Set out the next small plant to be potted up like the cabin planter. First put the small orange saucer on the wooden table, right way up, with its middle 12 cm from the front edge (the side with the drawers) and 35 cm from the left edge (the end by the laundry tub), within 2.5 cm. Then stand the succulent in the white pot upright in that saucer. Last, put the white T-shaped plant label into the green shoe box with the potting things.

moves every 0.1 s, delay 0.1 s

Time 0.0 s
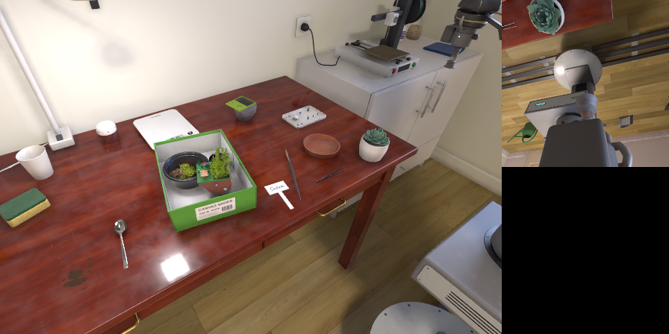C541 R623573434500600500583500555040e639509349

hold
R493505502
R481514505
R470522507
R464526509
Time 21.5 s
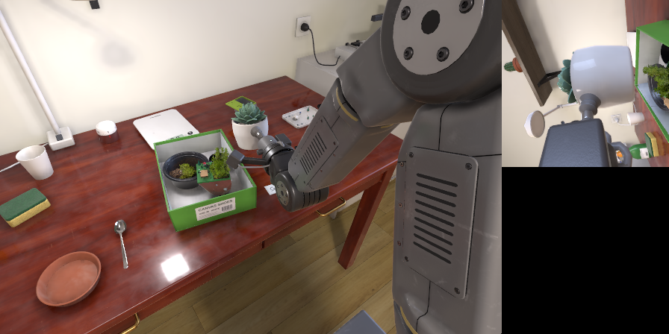C541 R496592387459500591500600500000e535515304

R455501472501493500500
R455503472501492501500
R456503472501492501500
R456504471500492500500
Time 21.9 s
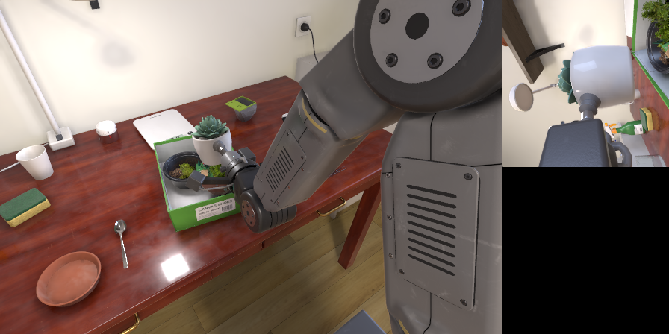C541 R477593374449500586500600500000e529516303

R456505470500492500500
R457505470501492501500
R458506469501492501500
R459507468501492500500
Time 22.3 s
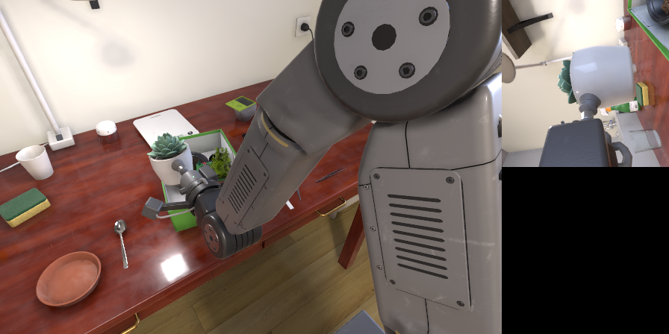C541 R458596361439500579500600500000e522518304

R458508468501492500500
R459511469500492500500
R460514470500492500500
R460517471501492501500
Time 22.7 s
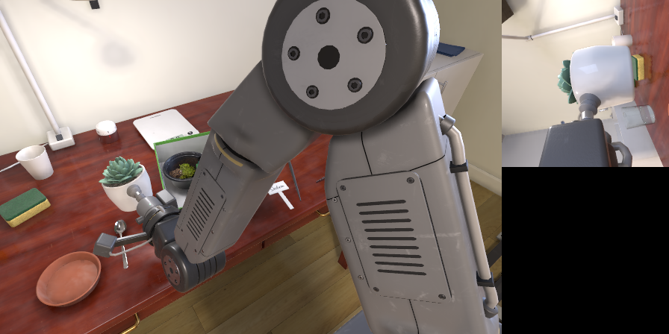C541 R440600346430500571500600500000e512523307

R461520471501492501500
R463525473500492500500
R465528475500493500500
R469530479501494501500
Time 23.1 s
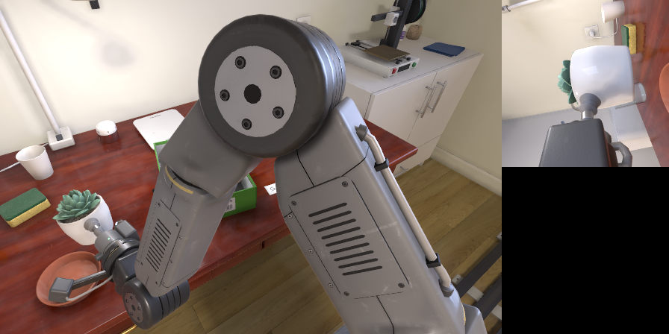C541 R423610334422500563500600500000e498534312

R474530482
R480527487500498500500
R486521490500499500500
R493512495
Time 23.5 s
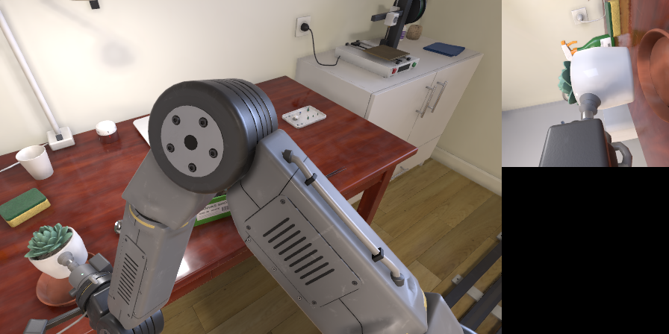C541 R413622327420500559500600500000e489544314

hold
R500499500
hold
R500500500
